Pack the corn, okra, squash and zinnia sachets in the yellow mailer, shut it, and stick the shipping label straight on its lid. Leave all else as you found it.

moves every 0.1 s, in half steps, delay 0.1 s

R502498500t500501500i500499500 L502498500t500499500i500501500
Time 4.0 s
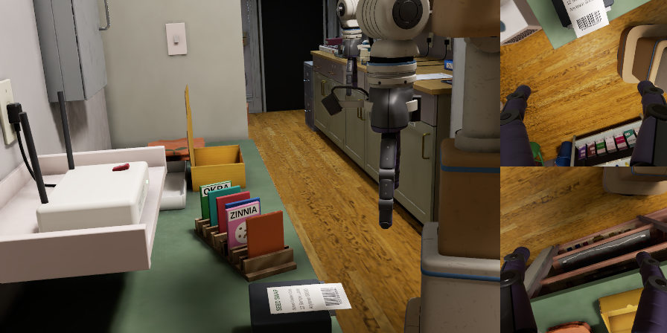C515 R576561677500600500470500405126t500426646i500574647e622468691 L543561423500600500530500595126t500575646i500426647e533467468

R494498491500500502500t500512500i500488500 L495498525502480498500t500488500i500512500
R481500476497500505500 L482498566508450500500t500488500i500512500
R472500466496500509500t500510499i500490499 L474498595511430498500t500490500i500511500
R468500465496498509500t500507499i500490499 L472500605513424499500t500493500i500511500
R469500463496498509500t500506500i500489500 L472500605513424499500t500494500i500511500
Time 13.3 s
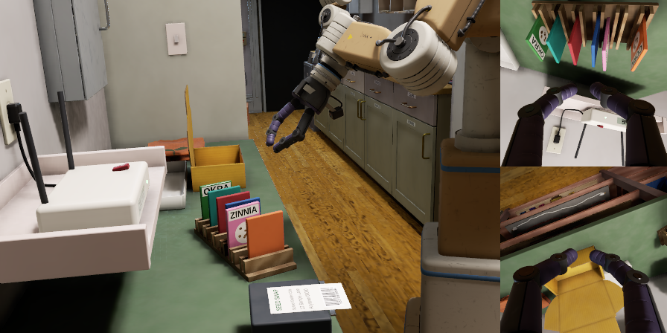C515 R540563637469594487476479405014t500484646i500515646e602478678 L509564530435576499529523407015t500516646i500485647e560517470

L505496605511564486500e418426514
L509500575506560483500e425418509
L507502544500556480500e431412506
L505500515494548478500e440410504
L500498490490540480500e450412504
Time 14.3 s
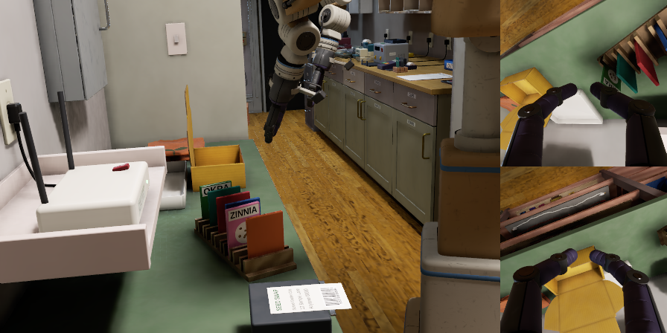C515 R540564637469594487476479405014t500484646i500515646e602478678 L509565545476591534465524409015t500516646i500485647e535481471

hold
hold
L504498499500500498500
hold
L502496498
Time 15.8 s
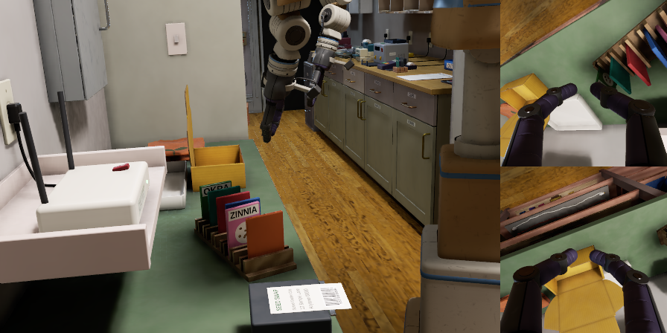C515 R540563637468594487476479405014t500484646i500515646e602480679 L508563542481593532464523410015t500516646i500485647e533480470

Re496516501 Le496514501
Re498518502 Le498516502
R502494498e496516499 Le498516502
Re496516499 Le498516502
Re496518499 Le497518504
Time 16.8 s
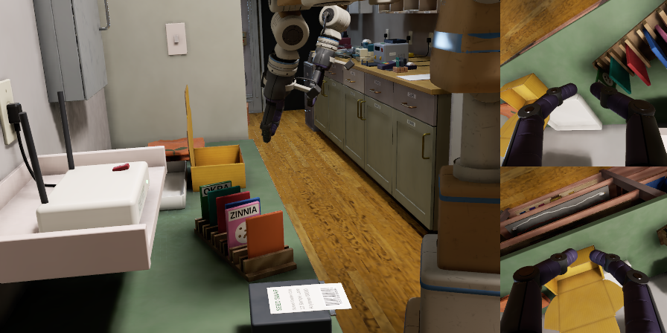C515 R540563637468594487476479405014t500484646i500515646e602489681 L508563542481593532464523410015t500516646i500485647e533488469

Re496520497 Le499520504
Re496520497 Le499520504
Re496518497 Le499518504
Re496516497 Le501514504
Re497518495 Le501518506
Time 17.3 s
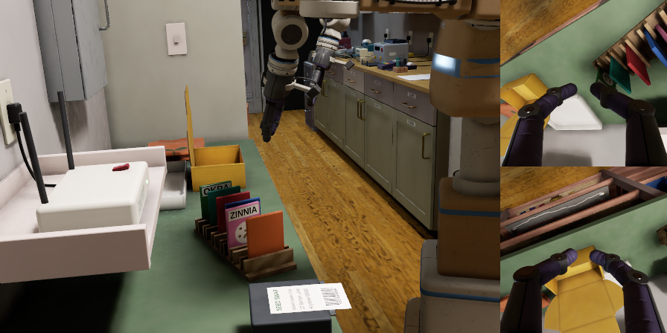C515 R540563637468594487476479405014t500484646i500515646e602495681 L508563542481593532464523410015t500516646i500485647e533494469

Re497522495 Le501522506
Re497522495 Le501522506
Re497522495 Le501520506
Re495520495 Le501520506
R502498498e497518495 Le501518506
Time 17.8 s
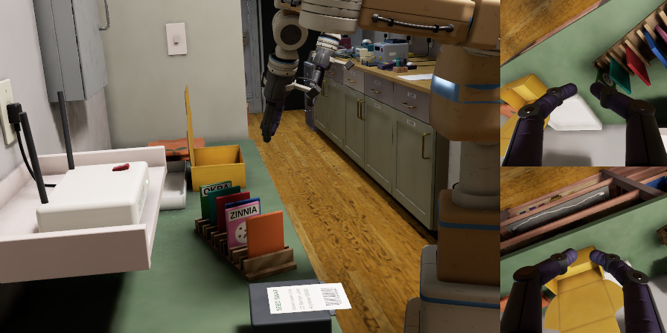C515 R540563637468594487476479405014t500484646i500515646e602500680 L508563542481593532464523410015t500516646i500485647e533498469

Re497516493 Le503518507
Re497512493 L502500498e503516507
R502498498e499508494 Le501514506
Re499506496 Le501512506
Re499506496 Le501510506
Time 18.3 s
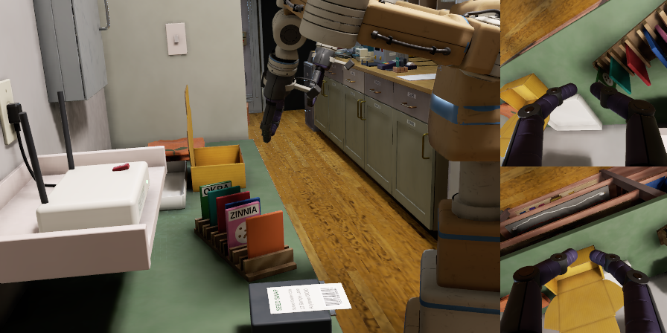C515 R540563637468594487477479405014t500484646i500515646e602503679 L508563542481593532464523410015t500516646i500485647e534502469

R502500500
Re499504496 Le499508506
hold
Re498504498 Le499508506
L502498500
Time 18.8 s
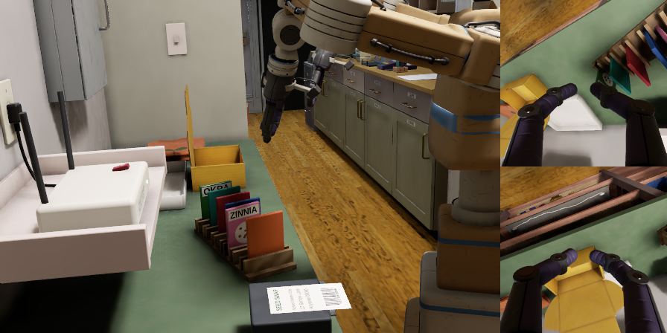C515 R540563638468594487476479405014t500484646i500515646e603504679 L508563542481593532464523410015t500516646i500485647e534504470

hold
hold
hold
B500500501
B502499508
B504497520
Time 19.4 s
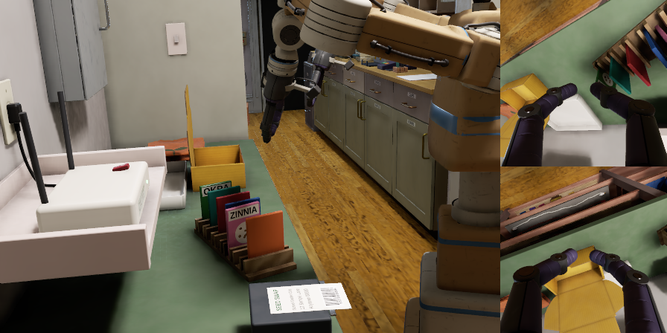C515 R540563637469594487477479405014t500484646i500515646e603504679 L508564542481593532464523410015t500516646i500485647e534505470

B507495534
B510493546
B512491556
B514490564
B516490570
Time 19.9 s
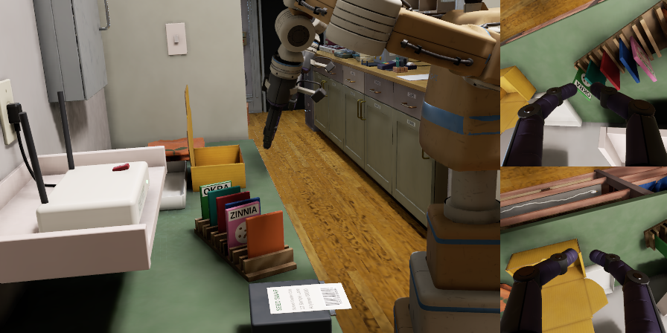C515 R521563625472594481494479402014t500484646i500515646e575504677 L507564526475593528481523405015t500516646i500485647e547505459

B517489575
L502498498 B517489577
B517489576
B516489575
B515490568
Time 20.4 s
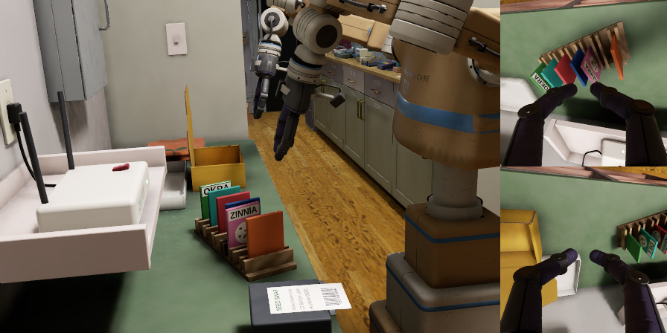C515 R498563600478594474522479405014t500484646i500515646e536504665 L512564501469593520508523403015t500516646i500485647e569505448

B514490563
B511492552
B508494541
B506495530
B504497516
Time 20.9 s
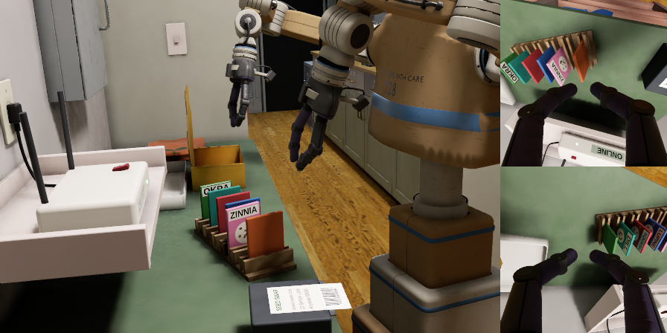C515 R488563582483594471538479410014t500484646i500515646e515504653 L519564486466593514525523406015t500516646i500485647e583505444

hold
hold
hold
R503510466502498500500e495486466 L493510507498498500500e487496512
R502522431e493472433 L479522512498496498500e477492522
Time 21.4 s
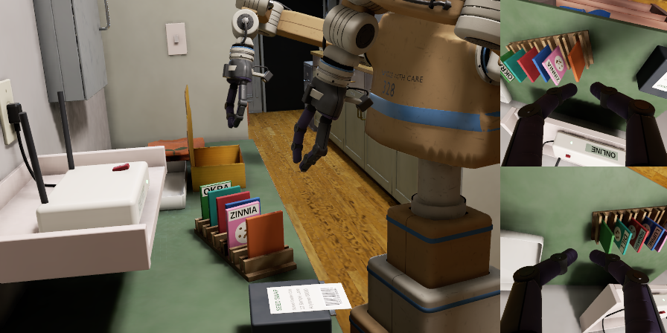C515 R487564580483594471539479411014t500484646i500515646e512504651 L520564485465593513527523406015t500516646i500485647e585505444

R499528414502496500500e497468418 L473528513498494498500e474490527
R501528415502496500500e501472415 L475528513496494497500e474492529
R501526415502496502500e500486410 L476528516496494499500e473492531
R503526417502496502500 L476526516496492499500e471494531
R503528417 L476526516496494497500e469502532
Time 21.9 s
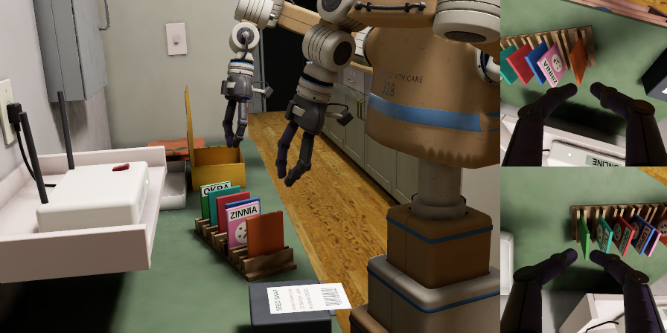C515 R487571557484595473542482411014t500484646i500515646e511497631 L512572489467594509532520407015t500516646i500485647e579502451

R501528416502496502500 L476526516496494497500e469510530
R501528416502496502500 L476526516498494498500
R501526416502496502500 L476526516498494498500
R503528419 L476528516496494499500
R502524423502498502500 L477526514496494499500
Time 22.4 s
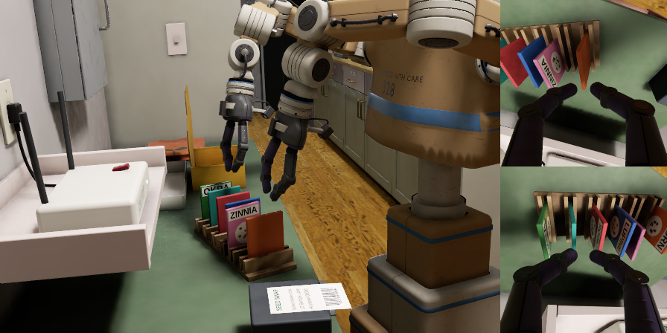C515 R487581532484596475546484412014t500484646i500515646e516504601 L504581493470595504538516409015t500516646i500485647e569505460

R502514453500498502500 L488514510
R503502484
hold
hold
hold
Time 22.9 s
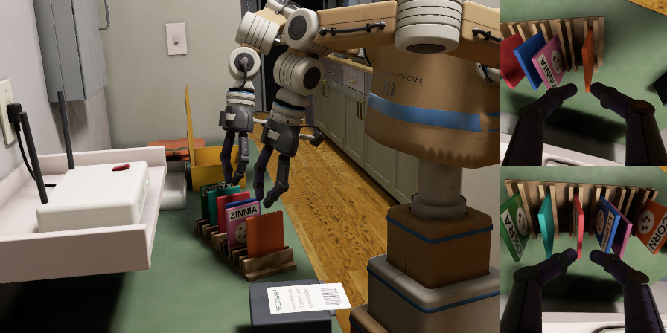C515 R487582526484595475547485413014t500484646i500515646e519506594 L503583494470595503540515410015t500516646i500485647e568506463

hold
hold
R501500504
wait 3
R504510503 L502510502
R504522503 L502524502
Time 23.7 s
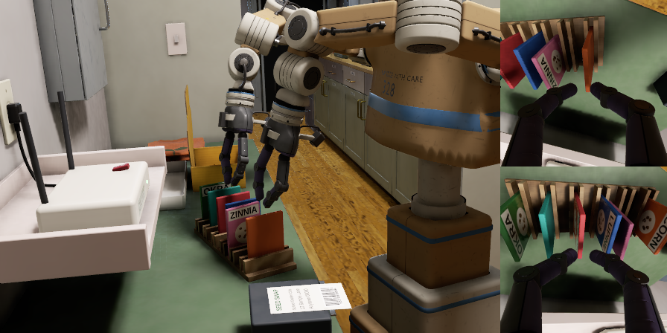C515 R486583526484595475546485413014t500484646i500515646e519507594 L503583494470595503540516410015t500516646i500485647e567506463

R504530503 L500530500
R504528503 L500528500
R502528502 L502528502
R504526503 L504526503
R504516503 L504516501
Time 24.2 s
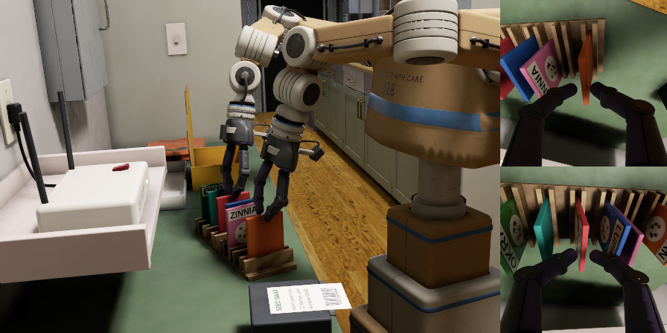C515 R486590526484595475546485413014t500484646i500515646e518511594 L502590494470595503540516410015t500516646i500485647e566511462

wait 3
L502496502
hold
L501496504
hold
hold
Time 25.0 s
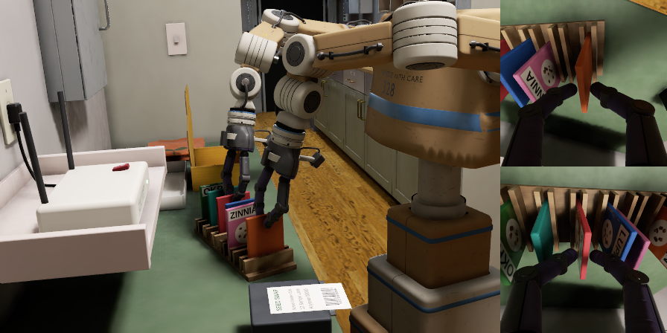C515 R487593526484595475546485413014t500484646i500515646e517512594 L502593494470595503540515410015t500516646i500485647e566512462

L502496502
hold
Rt500505500i500496500 Lt500496500i500505500
hold
Rt500505500i500495500 Lt500496500i500505500
Rt500505500i500495500 Lt500496500i500505500
Rt500505500i500495500 Lt500496500i500505500
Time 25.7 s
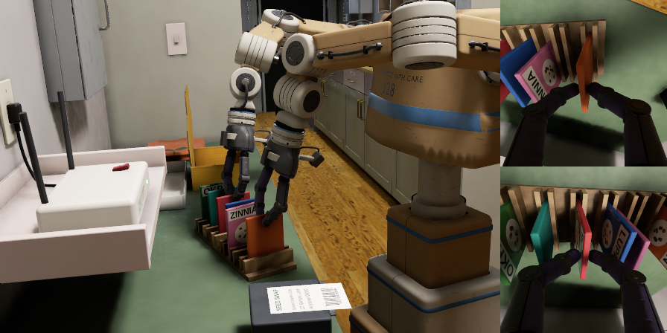C515 R487593526484595475546485413007t500488646i500512647e517512594 L502593494470595503540516410007t500513646i500489647e566512462

Rt500506499i500494499 Lt500495500i500506500
Rt500504498i500495498 Lt500494499i500507499
Rt500507497i500489496 Lt500495498i500507497
Lt500492497i500512495
hold
R504494503 L502494502
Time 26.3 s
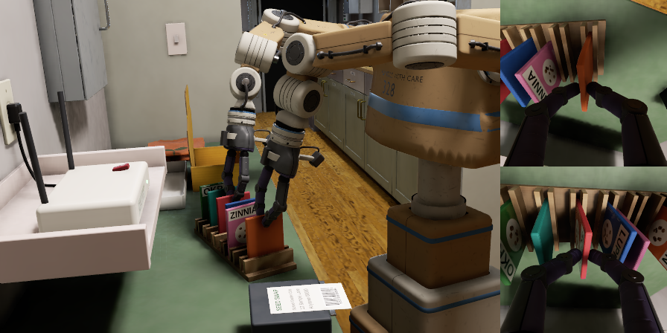C515 R487593526484595475546485413005t500490647i500511648e517512594 L502593494470595503540516410005t500511647i500490648e566512462

R504474503 L502480502
R502450502 L502462502
R502428502 L504448501
R504414503 L504438503
R504404503 L504432503e507454514
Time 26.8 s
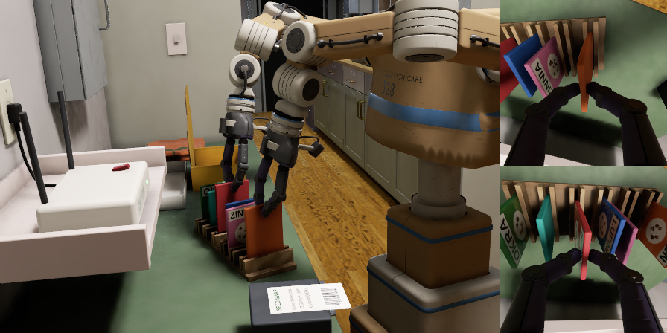C515 R486584526484595474547484413004t500490647i500511647e519507594 L502586494470595503540516410004t500511647i500490648e567508462

R504402509 L502426502e510442520
R511414527502502500500 L504424503e512444521
R518430551502504500500e499450545 L505424503e514448521
R527458575500506500500e482456578 L523434509498502500500e520452510
R533482588500506500500e479466594 L540452516498506500500e523464497
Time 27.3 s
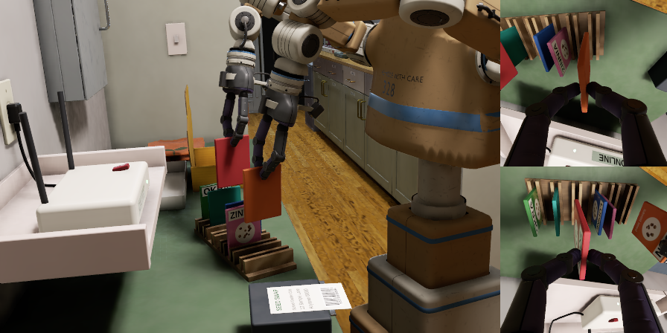C515 R488561531483595475545485412004t500490647i500511647e522493599 L503567494470595503540516410004t500511647i500490648e571494466

R535492597502508502500e484470597 L555462522498508500500e529468488
R537494598502508500500e489480592 L563472523498510500500e533466487
R536494593502508500500e497482585 L568482524498510500500e531474486
R533494587502508500500e507480577 L567488524498510500500e526484483
R523496556e506486548 L544492515
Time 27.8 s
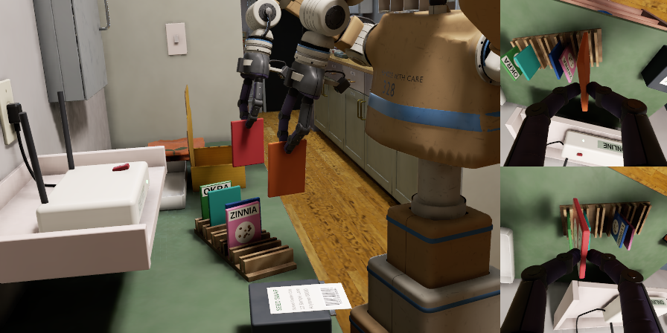C515 R497558555479595477540486409004t500490647i500511647e518485624 L516558499469595503533514407004t500511647i500491648e580485463

R510498520 L515496505500502500500
hold
hold
R502498500
hold
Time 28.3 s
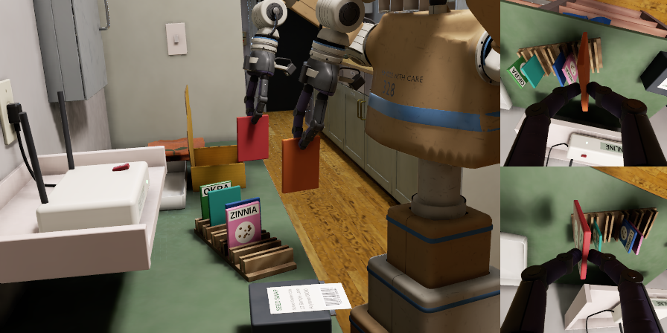C515 R499558562479595478538487408003t500490647i500511647e519483631 L521558501469595504531514406004t500511647i500491648e582484461

L505498503
hold
R502496498
hold
hold
